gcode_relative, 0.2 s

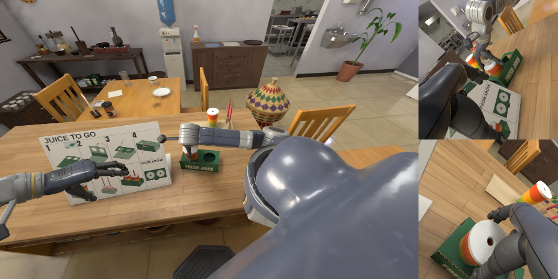R 471 -286 105, 0 0 -100, 79 -61 0, 96, tips 16 -12 123, 24 105 124, 6 106 126, -10 41 66, -21 39 60. L 453 36 213, -2 -35 -94, 4 94 -35, 96, tips 15 12 123, 23 -105 124, 6 -106 126, -10 -40 66, -22 -39 59. Base. Head -43 46. Camera 93 -56 625, 51 -47 -72, -68 -73 0

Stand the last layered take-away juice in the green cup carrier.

T1 G91 G1 X0.3 Y-1.2 Z21.3
